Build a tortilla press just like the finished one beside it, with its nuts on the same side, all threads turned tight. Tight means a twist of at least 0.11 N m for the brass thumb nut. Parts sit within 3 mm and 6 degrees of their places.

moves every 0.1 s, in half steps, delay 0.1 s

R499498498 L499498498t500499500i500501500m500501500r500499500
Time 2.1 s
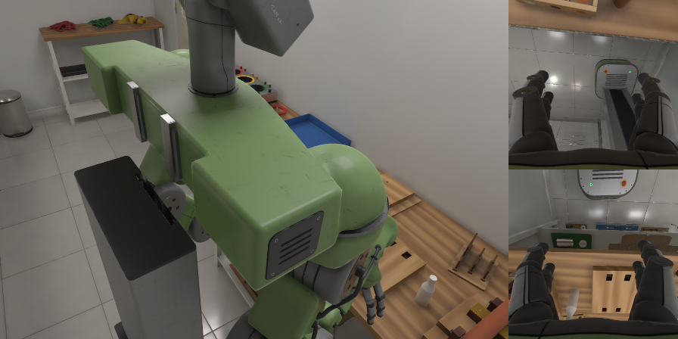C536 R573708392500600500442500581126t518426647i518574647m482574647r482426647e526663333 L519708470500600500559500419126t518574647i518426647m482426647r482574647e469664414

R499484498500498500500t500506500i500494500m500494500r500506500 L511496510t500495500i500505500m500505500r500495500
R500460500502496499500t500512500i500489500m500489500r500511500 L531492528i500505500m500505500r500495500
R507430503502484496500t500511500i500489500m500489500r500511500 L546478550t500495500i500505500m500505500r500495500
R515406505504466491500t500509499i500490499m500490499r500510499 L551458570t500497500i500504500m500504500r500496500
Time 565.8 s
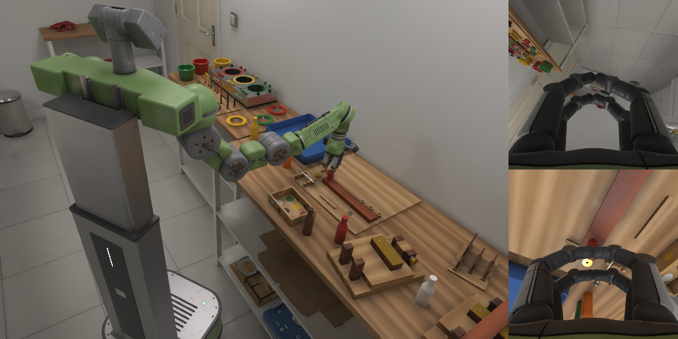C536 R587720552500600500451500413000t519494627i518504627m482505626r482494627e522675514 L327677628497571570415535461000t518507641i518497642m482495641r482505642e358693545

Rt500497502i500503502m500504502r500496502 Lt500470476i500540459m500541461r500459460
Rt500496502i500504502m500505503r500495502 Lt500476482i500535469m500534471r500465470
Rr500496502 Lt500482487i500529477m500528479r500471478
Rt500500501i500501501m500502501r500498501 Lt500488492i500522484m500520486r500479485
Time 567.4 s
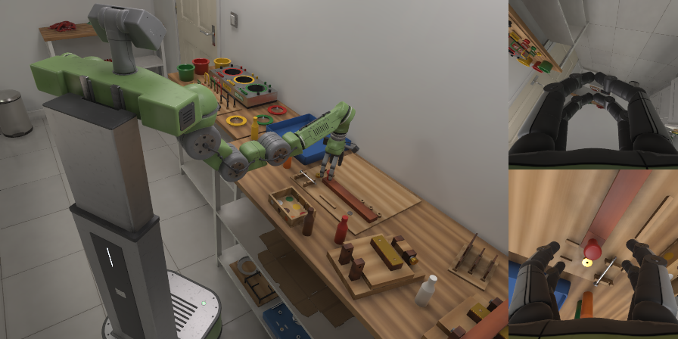C536 R587720552500600500451500413124t518430648i518570649m482569648r482430649e522675514 L327677628497571570415535461000t518509645i518494645m482493645r482507645e358693545

Rt500494498i500506498m500506498 Li500503500
Ri500502498 Li500503499m500503499r500497499
R499496498500504500500t500504500i500497498m500497500r500503499 Li500503499
R501488495500518500500t500511500i500494497m500491500r500509499e504498500 Lt500498499e500498500
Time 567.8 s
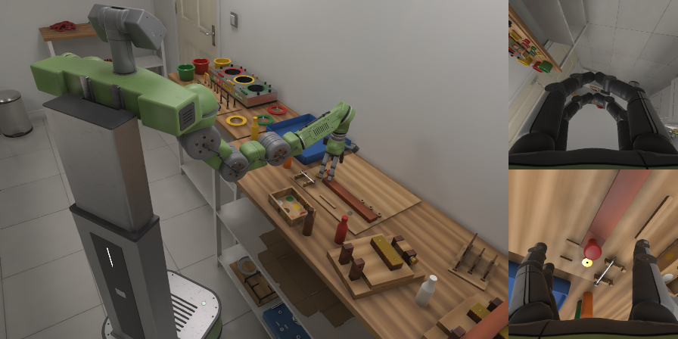C536 R587720551500600500449500414126t518427647i518571649m482572647r482428647e522674514 L327677628497571570415535461000t518508646i518495646m482494645r482507645e358693545

R503480489500536500500t500513500i500490498m500488500r500511500 Li500503499
R505482485500552500500t500510500m500489500r500511500
R508486482500562500500t500508500i500491499m500489500r500511500 Lr500497499
R508490482500566500500t500506500i500489500m500489500r500511500
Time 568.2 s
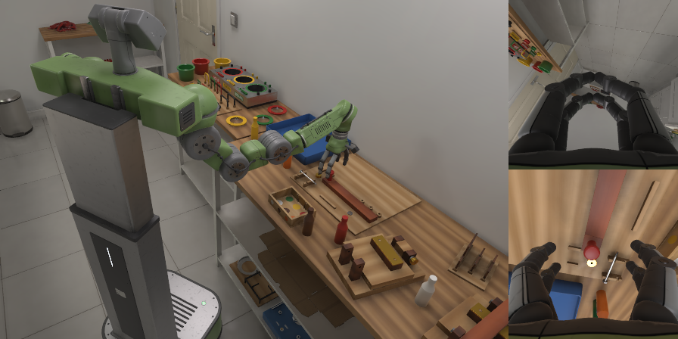C536 R589717549500600500423500436106t518439647i518562647m482560647r482440647e523672513 L327677628497571570415535461000t518508645i518495646m482494645r482507645e358692545

R509492483500566500500t500506500i500489500m500489500r500511500
R509496483500566500500t500506500i500489500m500489500r500511500 Lm500503499
R509496483500566500500t500507500i500489500m500489500r500511500
R508496482500566500500t500507500i500489500m500489500r500511500 Lt500498499
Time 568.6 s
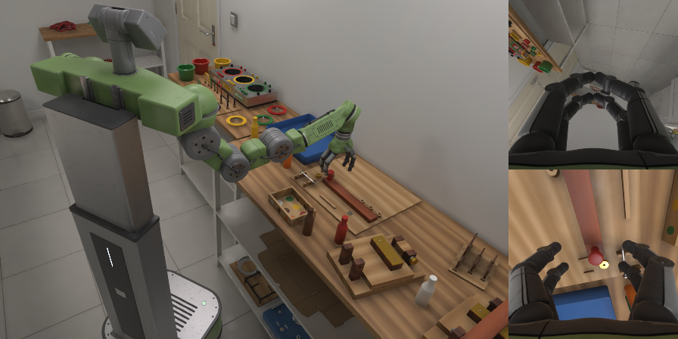C536 R591716546499600500402500480084t518447647i518548647m482546647r482454647e523668511 L327677628497571570415535461000t518508645i518495646m482494645r482507645e358692545

R508496482500566500500t500508500i500489500m500489500r500511500
R508498482500566500500t500508500i500495500m500495500r500505500 Lr500496499
R509498483500564500500t500509500i500495500m500495500r500505500 Lt500497500
R509500483500564500500t500509500i500496500 Lm500504499
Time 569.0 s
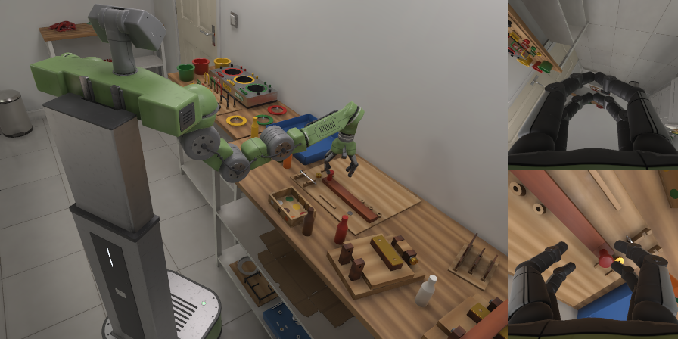C536 R593716542500600500404499529066t518457647i518539647m482537647r482462647e524665509 L327677628497571570415535461000t518508645i518495646m482494645r482507646e358692545

R507500484500566500500t500500499i500497500 Li500504499
R506500483499566498500t500514498i500476495m500477495r500523495 Li500504498
R508500482500566500500t500503500i500499500m500500499r500501500
R508502482500566500500t500514498i500485496m500486496r500515496
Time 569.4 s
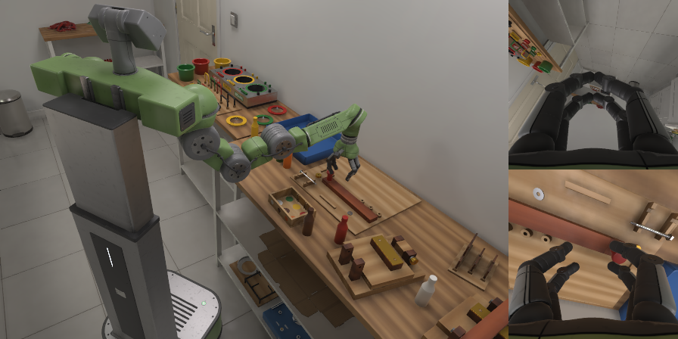C536 R595717539500600500429500571040t518468646i518524645m482524645r482476645e525662508 L327677628497571570415535461000t518507646i518495646m482494646r482507646e358692545

R508502482500566500500t500497501i500510502m500511502r500489502 Li500504499
R509502483500566500500i500508501
R509502483500566500500r500489502
R506504483500564500500 Li500504498
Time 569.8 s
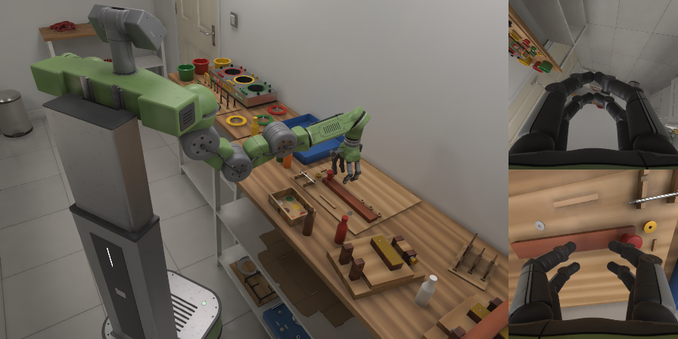C536 R597718535500600500477500597052t518466647i518534647m482534647r482466647e526659506 L327677628497571570415535461000t518507646i518495647m482494646r482507646e358692545

R508504482500564500500
R509506483500566500500
R507508484500566500500
R506508483500566500500
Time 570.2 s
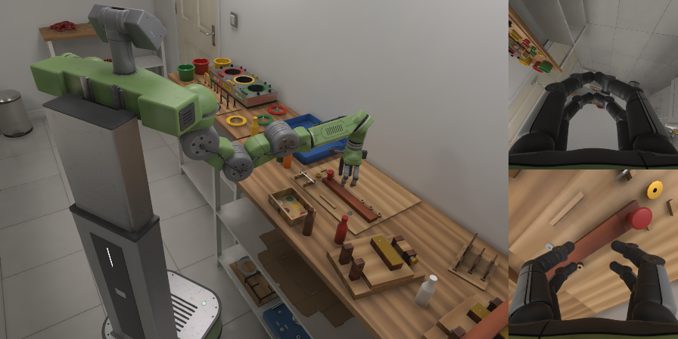C536 R599719532499600500519500598053t518465647i518534647m482535647r482465647e527659505 L327677628497571570415535461000t518507646i518495646m482494646r482507646e358692545

R508508482499566498500
R508510482499566498500
R506514483500566500500
R507518484500564500500
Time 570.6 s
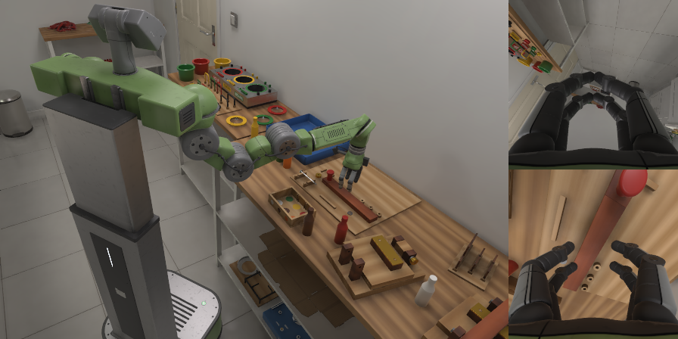C536 R601723528500600500568500573053t518465647i518535647m482535647r482465647e528660503 L327677628497571570415535461000t518507646i518495646m482494646r482507646e358692545

R507520484500560500500 Lt500498499
R506524487500544500500
R502522492502528499500 Lm500503499
R500514496501514497500
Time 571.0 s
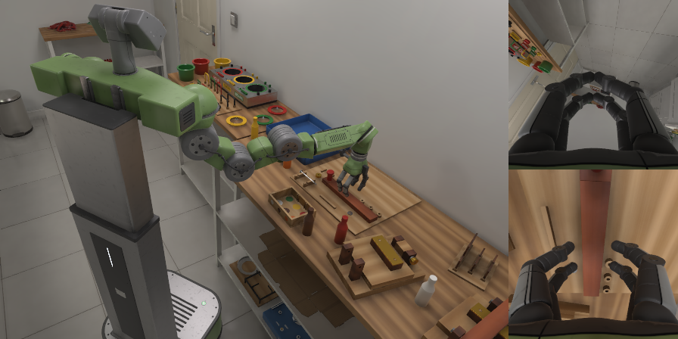C536 R603727526499600500586501552053t518465647i518535647m482535647r482465647e529661502 L327677628497571570415535461000t518508646i518495646m482494646r482507646e358692545

hold
R497498499500500500500
hold
hold
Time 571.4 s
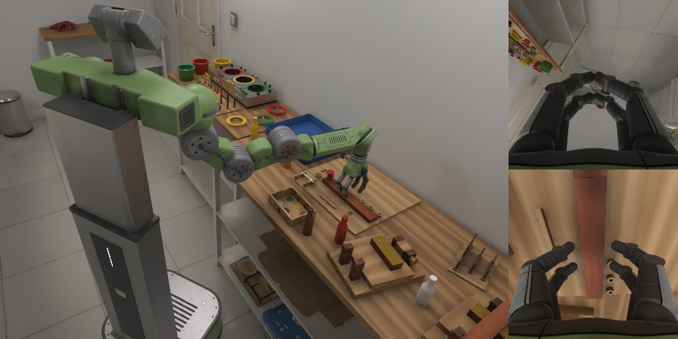C536 R603728525500600500587500550053t518465647i518535647m482535647r482465647e529662502 L327677628497571570415535461000t518508646i518495646m482494646r482507646e358692545

hold
R497508499e499520503 Le500498500
R496520500
R496528500500498500500
R498528501
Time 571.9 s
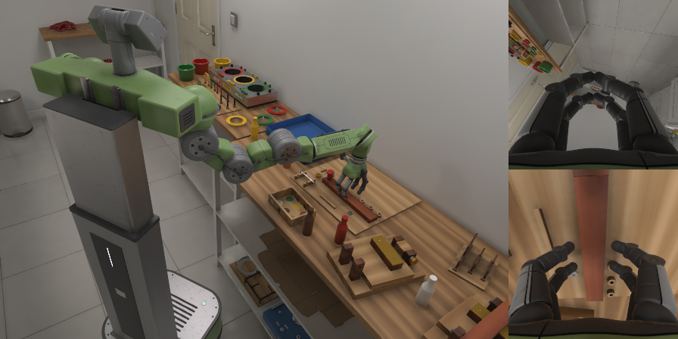C536 R602731526500600500587500550053t518465647i518535647m482535647r482465647e529666502 L327677628497571570415535461000t518508646i518495646m482494646r482507646e358692545

R497524499
R497516499
hold
hold
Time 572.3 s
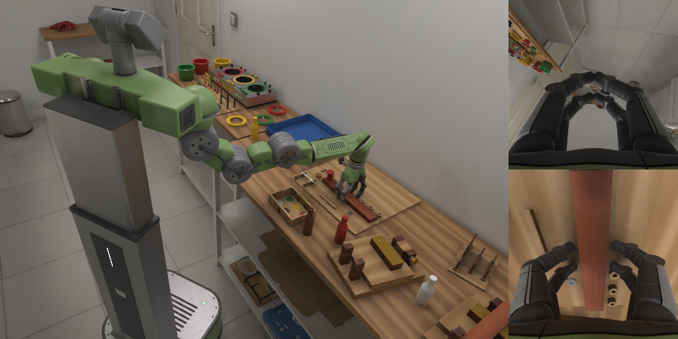C536 R602736526500600500586500551053t518465647i518535647m482535647r482465647e529668502 L327677628497571570415535461000t518508646i518495646m482494646r482507646e358692545

Rt500503500i500497500m500497500r500503500
Rt500509500i500492500m500491500r500509500
Rt500503500i500498500m500498500r500502500 Lm500504499
Rt500514496i500480495m500480495r500520495
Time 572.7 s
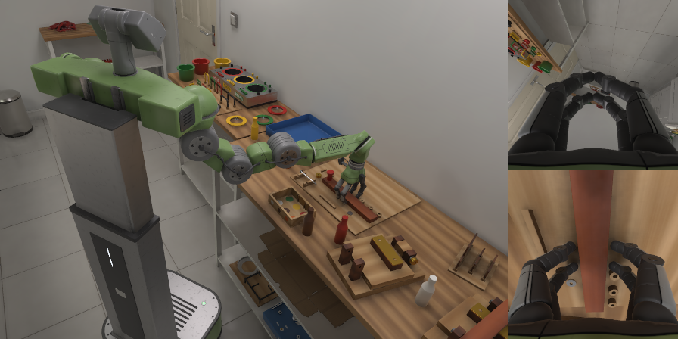C536 R602736526500600500586500551044t518471647i518530647m482530647r482470647e529668502 L327677628497571570415535461000t518508646i518495646m482494646r482507646e358692545

Rt500503500i500498500m500497500r500503500
Rt500502500i500498500m500498500r500502500
Rt500521493i500472490m500471489r500529489
Rt500538480i500450470m500449469r500551469
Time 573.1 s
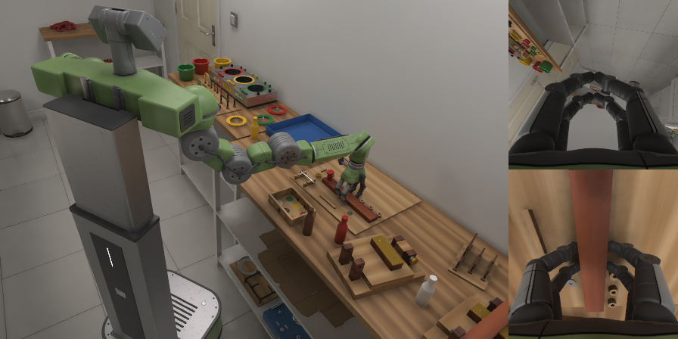C536 R602736526500600500586500551039t518473647i518528646m482527647r482472647e529668502 L327677628497571570415535461000t518508646i518495646m482494646r482507646e358692545

Rt500546471i500441455m500441454r500559454
Rt500544472r500558456
hold
Rt500543473r500556457
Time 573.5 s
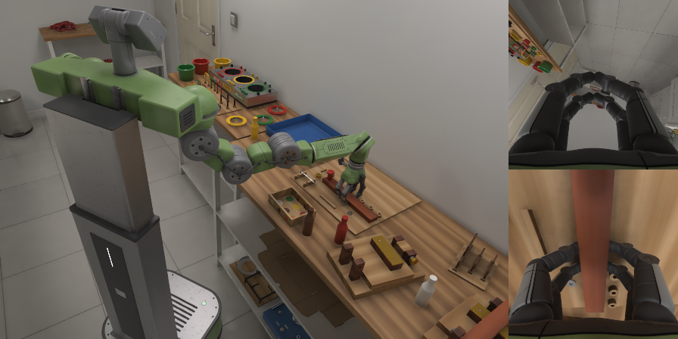C536 R602736526500600500586500551034t518476645i518526646m482526646r482476645e529668502 L327677628497571570415535461000t518508646i518495646m482494646r482507646e358692545

hold
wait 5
R497472499e500496500 Lm500503498
R499448494500502500500e499492498
R502428476500514500500e501490490 Li500503499
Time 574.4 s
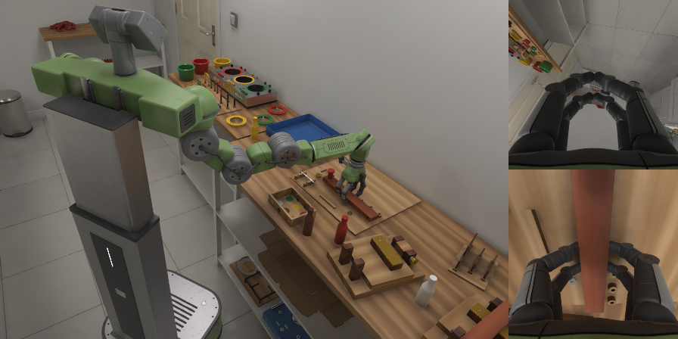C536 R603731525500600500587500550034t518476645i518526646m482526646r482476645e529667502 L327677628496571570415535461000t518508646i518495646m482494646r482507646e358692545

R504420456500528500500
R505428439500538500500
R508444428500544500500
R508458423500546500500
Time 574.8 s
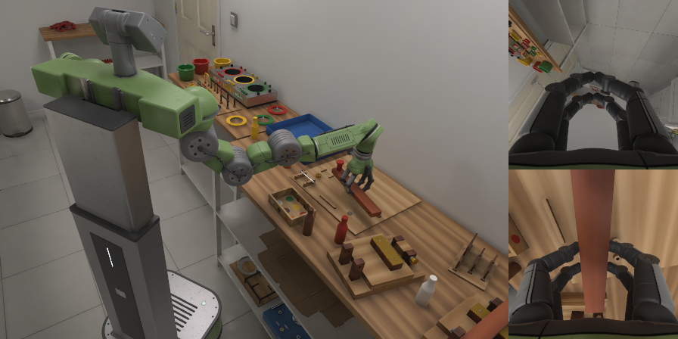C536 R604717514500600500596500526034t518476645i518526646m482526646r482476645e529661496 L327677628497571570415535461000t518508646i518494646m482494646r482507646e358693545

R511462424500546500500
R509470425500548500500
R509472425500548500500
R508476423498546501500
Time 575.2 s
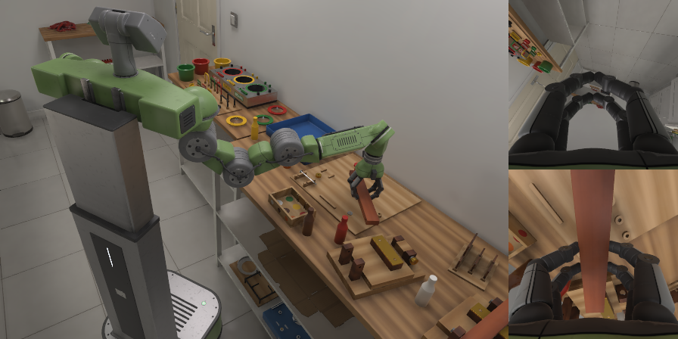C536 R607711498500600500600500491034t518476645i518526646m482526646r482476645e530656488 L327677628497571570415535461000t518508646i518494646m482494646r482507646e358693545

R508478423500546500500
R509482425500546500500
R509484425500546500500
R509484425500548500500
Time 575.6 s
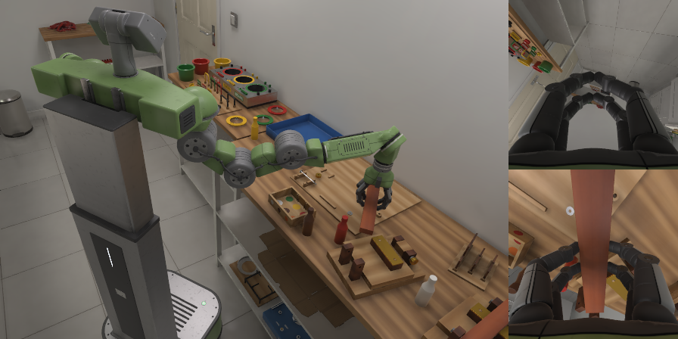C536 R610707480500600500589501454034t518476645i518526646m482526646r482476645e533653481 L327677627497571570415535461000t518508646i518494646m482494646r482507646e358693545

R508486423499548498500
R508488423499546498500t500542474i500441454r500556458
R509490425499546498500
R509494425500546500500
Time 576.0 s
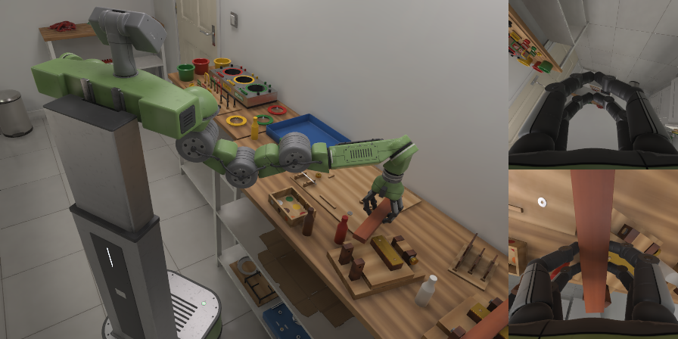C536 R612705465500600500570500429034t518476645i518526646m482526646r482476645e535650473 L327677627497571570415535461000t518508646i518494646m482494646r482507646e358693545

R509496425500546500500
R509500425499546498500
R508506428499544498500
R505514446499534498500
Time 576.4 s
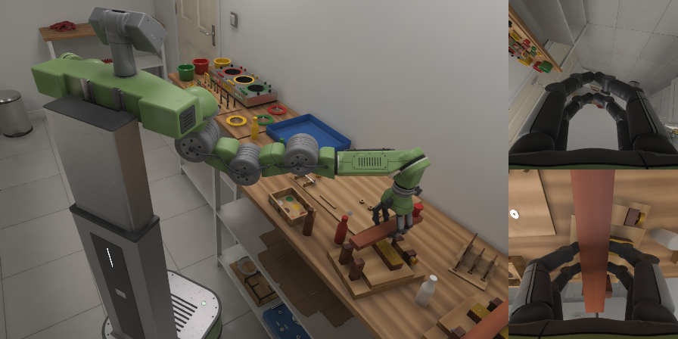C536 R614707449499600500542500409034t518476645i518526646m482526646r482476645e539647464 L327677627497571570415535461000t518508646i518494646m482494646r482507646e358693545

R503516466499522498500
R501510483499510498500
Li500504498
hold
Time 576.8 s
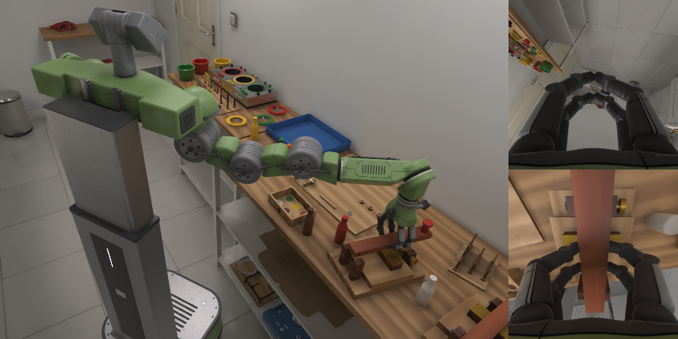C536 R615709444500600500533500405034t518476645i518526646m482526646r482476645e540647462 L327677627497571570415535461000t518508646i518494646m482494646r482507646e358693545

hold
hold
hold
R496500500505500501500
R494504501510500501500e506500490
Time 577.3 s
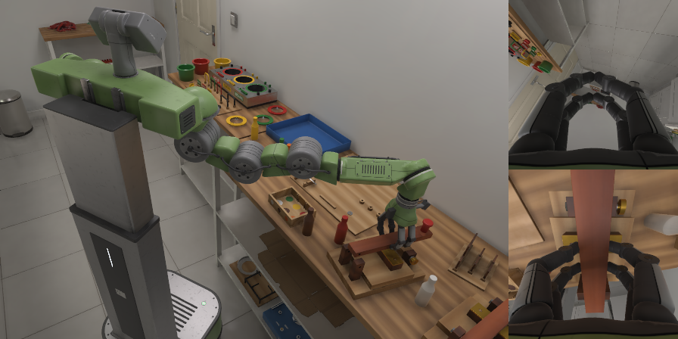C536 R615709445500600500533500406034t518476645i518526646m482526646r482476645e540647462 L327677627497571570415535461000t518508646i518495646m482494646r482507646e358693545

R494504501511500503500e504506488
R494506501510500501500
R496504500e503510493
R496506498503500501500
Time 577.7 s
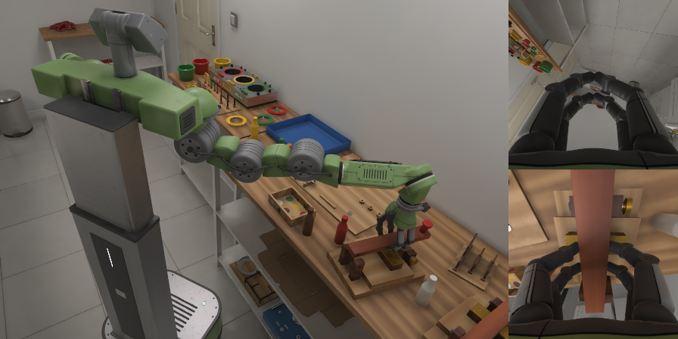C536 R615712445498600508533508406034t518476645i518526646m482526646r482476645e541649460 L327677627497571570415535461000t518508646i518495646m482494646r482507646e358693546

R498502497
R500498493
R499500494499500498500
R496504498493500497500
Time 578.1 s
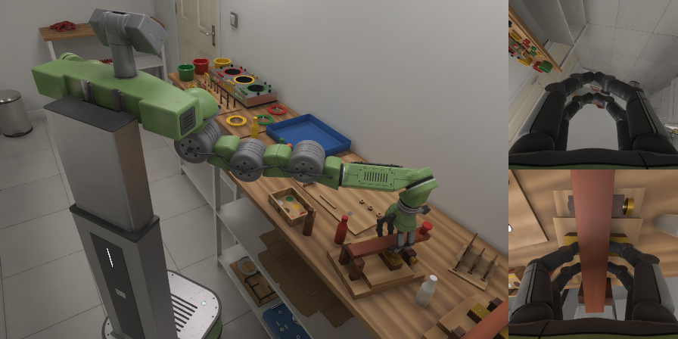C536 R615712445498600508533508406034t518476645i518526646m482526646r482476645e541649459 L327677628497571570415535461000t518508646i518495646m482494646r482507646e358693546

R494510506488500496500
R493514509483500494500
R494516506
R497516502495500499500
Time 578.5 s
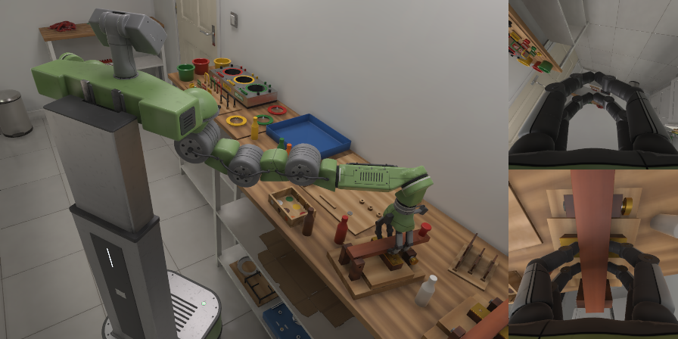C536 R615716445501600499533499406034t518476645i518526646m482526646r482476645e538656463 L327677627497571570415535461000t518508646i518495646m482494646r482507646e358693546

R499514498
R496514498
R496506498
hold
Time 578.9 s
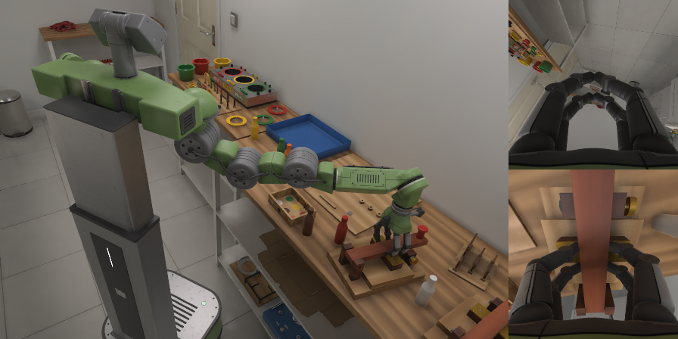C536 R615719445501600498533497406034t518476645i518526646m482526646r482476645e539657463 L327677627497571570415535461000t518508646i518495646m482494646r482507646e358693546

hold
hold
hold
R497502499t500533484i500450470m500450470r500547473
Rt500512496i500480494m500480494r500518494
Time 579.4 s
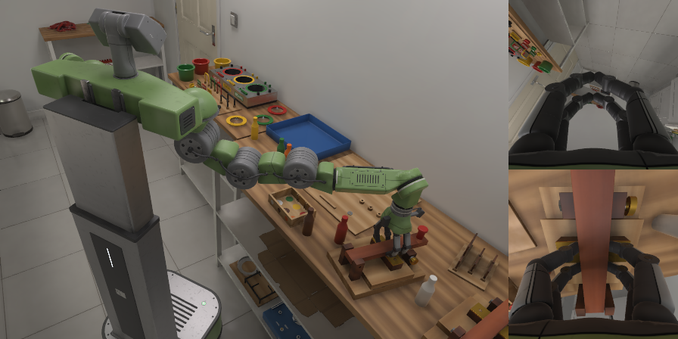C536 R615719445501600498533498406035t518475645i518527646m482526646r482475645e539657463 L327677627497571570415535461000t518508646i518495646m482494646r482507646e358693546

Rt500499500i500500501m500500501r500500501
Rt500499500i500501500m500501500r500499500
Rt500499500i500501500m500501500r500499500
Rt500499500i500501500m500501500r500499500
Rt500497500i500503500m500503500r500497500
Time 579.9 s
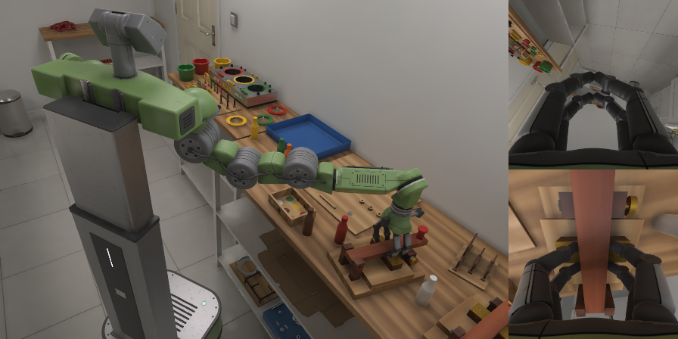C536 R615719445501600498533498406041t518473645i518529646m482529647r482473646e539657463 L327677627497571570415535461000t518508646i518495646m482494646r482507646e358693546

Rt500497500 Lm500504499
hold
hold
Rr500499500
Rt500499500m500501500r500498500
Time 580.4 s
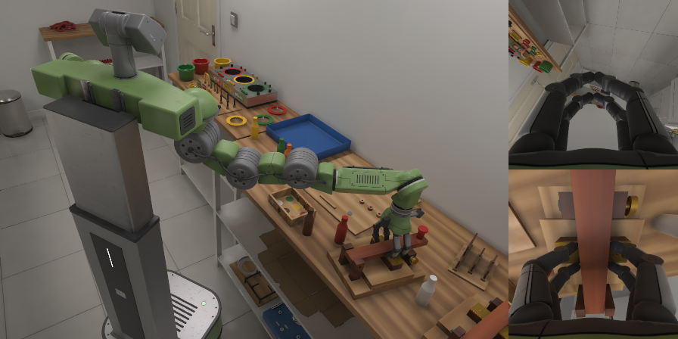C536 R615719445501600498533498406046t518470645i518532646m482532647r482470646e539657463 L327677628497571570415535461000t518508646i518495646m482494646r482507646e358693546

Rt500498501i500501500
Rr500498501
hold
hold
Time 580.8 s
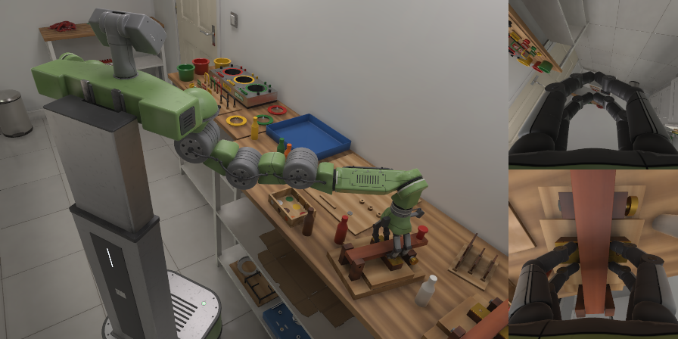C536 R615719445501600498533498406049t518468646i518533646m482532647r482468646e539657463 L327677627497571570415535461000t518508646i518495646m482494646r482507646e358693546

R497474499r500499500e498494501 Li500503499
R495452503t500502500i500497500m500497500r500502500e497490502
R487442522500490500500t500508500i500492500m500492500r500508500e491502512
R475448548501478502500t500512500i500488500m500488500r500512500e482512525
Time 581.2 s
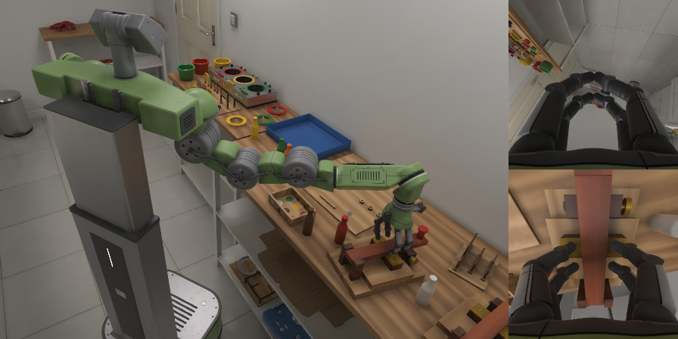C536 R613710448501600498537497407040t518473646i518528646m482528647r482472647e538657464 L327677627496571570415535461000t518508646i518494646m482494646r482507646e358693546

R460462582501462502500t500512500i500488500m500488500r500512500e467524543
R448478612501448502500t500504499i500494499m500493499r500507499e455530557
R440492626499440503500t500519492i500472488m500472488r500528488e448532566
R438498630499438503500t500503500i500497500m500497500r500503500e451528562
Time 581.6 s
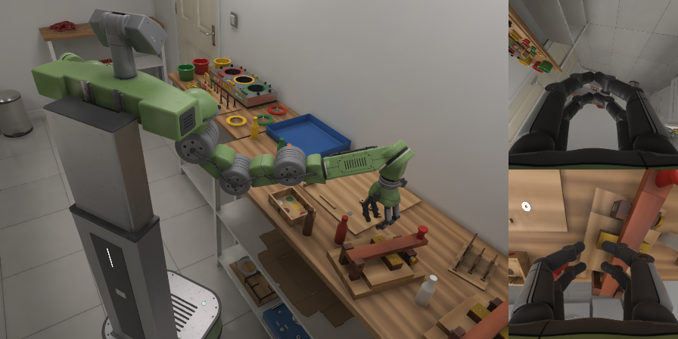C536 R604706468502600498565497424015t518484645i518515644m482514644r482486644e529663475 L327677628496571570415535460000t518508646i518494646m482494646r482507646e358693546

R438502630502438503500t500511496i500485494m500485494r500515494e454524560 Lm500503498
R440506629502438503500t500521489i500472483m500471482r500529482e457518556
R441510628500438504500t500495503i500507504m500508504r500492504
R440512629500440504500i500513506m500511505r500489505 Lm500503499
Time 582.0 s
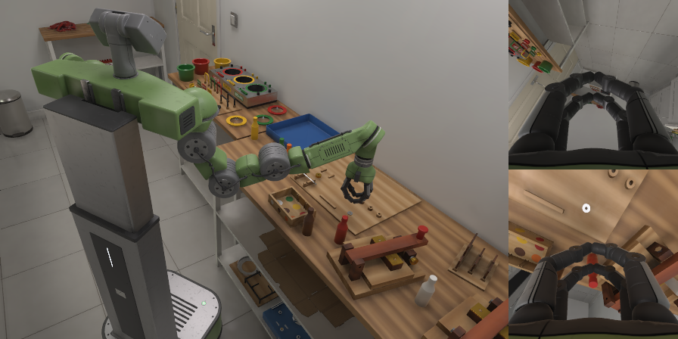C536 R592707496502600498592498460000t518493643i518504641m482506642r482494642e518669487 L327677628496571570415535461000t518508646i518494646m482494646r482507646e358693545

R441516631502440503500t500490504m500512504r500488504
R440518629502440503500
R440522629502438503500t500499501m500502501r500498501
R442526625501440502500t500501500
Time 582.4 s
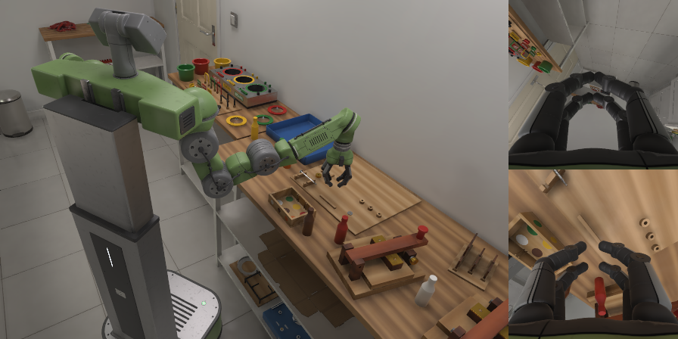C536 R580711523501600499600499504017t518483647i518516646m482517646r482483646e510672498 L327677628496571570415535460000t518508646i518494646m482493646r482507646e358693545

R444532624503442501500t500501500
R445538619503444501500e479518550
R451546606501450502500e481516542
R460550585501460502500
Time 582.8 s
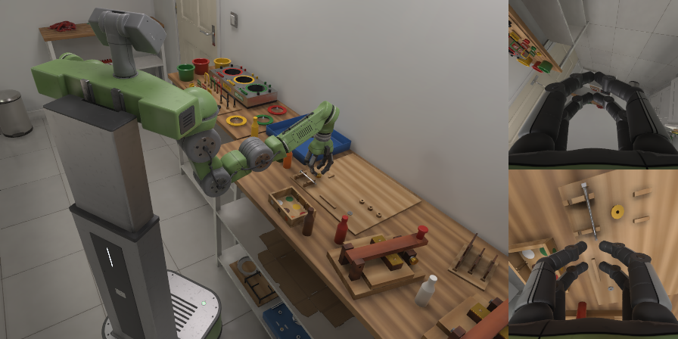C536 R568719549501600499590500543017t518484647i518517646m482517647r482484647e505677509 L327677628497571570415535461000t518508646i518494646m482493646r482507646e358693545

R473548553503474501500
R488538526503486501500
R495522508 Lm500504499
hold
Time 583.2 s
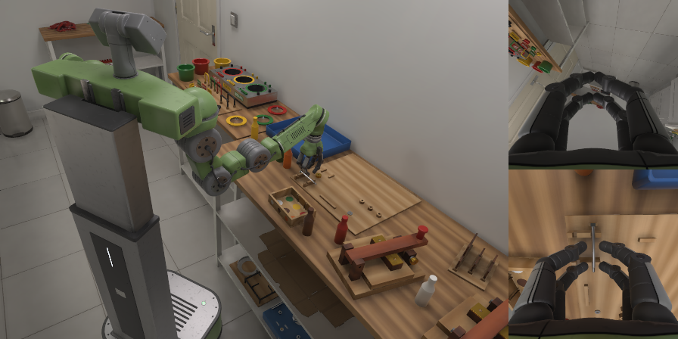C536 R565728557500600500584500555017t518484647i518517646m482516647r482484647e504681512 L327677628497571570415535461000t518508646i518494646m482494646r482507646e358693545

Li500504499
Li500504498
Lt500497499i500505498
Li500504498
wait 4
R501500497
Lt500498498
